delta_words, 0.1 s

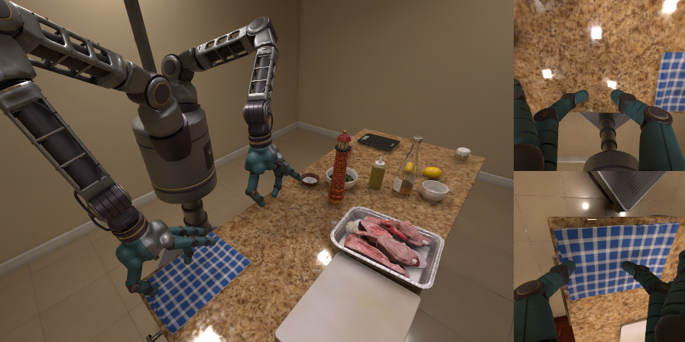R -335 711 514, 15 98 12, 70 -19 69, 106, tips 0 -70 232, 37 164 206, 0 64 235, -37 164 207. L 6 633 803, 7 100 -6, -71 1 -70, 50, tips 0 41 232, 37 -163 207, 0 -37 234, -37 -164 207. Camera 1679, -3 53 84, 100 6 0

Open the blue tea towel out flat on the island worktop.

R left 17 up 9 away 3 tipnear 4 tipright 1 close 18t500510500i500500500m500488500r500500500 L left 14 down 1 near 32 tipnear 1 tipright 1 close 1t500500500i500499499m500500500r500500499
